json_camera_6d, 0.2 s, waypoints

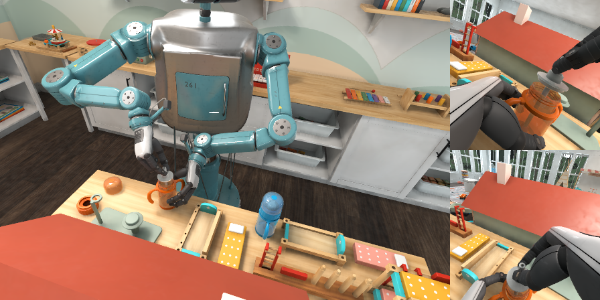R -179 59 713, 46 76 46, -17 59 -79, 0, tips 16 37 124, 16 56 125, 6 45 63. L -184 142 778, -81 56 -13, -50 -57 65, 53, tips 15 -11 124, 21 -78 125, 4 -79 125. Base. Camera 1440, 7 -78 -63
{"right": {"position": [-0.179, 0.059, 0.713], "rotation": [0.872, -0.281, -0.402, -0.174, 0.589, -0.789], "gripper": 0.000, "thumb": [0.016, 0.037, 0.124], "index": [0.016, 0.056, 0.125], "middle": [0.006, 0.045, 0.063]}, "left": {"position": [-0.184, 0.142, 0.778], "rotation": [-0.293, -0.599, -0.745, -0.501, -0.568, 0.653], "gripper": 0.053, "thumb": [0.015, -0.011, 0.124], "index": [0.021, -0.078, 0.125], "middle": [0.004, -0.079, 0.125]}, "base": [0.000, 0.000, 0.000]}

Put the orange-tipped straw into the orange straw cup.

{"right": {"position": [-0.180, 0.064, 0.717], "rotation": [0.878, -0.280, -0.388, -0.172, 0.571, -0.803], "gripper": 0.000, "thumb": [0.017, 0.046, 0.121], "index": [0.018, 0.046, 0.121], "middle": [0.006, 0.045, 0.063]}, "left": {"position": [-0.184, 0.142, 0.778], "rotation": [-0.292, -0.599, -0.745, -0.501, -0.568, 0.653], "gripper": 0.038, "thumb": [0.017, -0.042, 0.118], "index": [0.020, -0.059, 0.122], "middle": [0.004, -0.067, 0.122]}, "base": [0.000, 0.000, 0.000]}
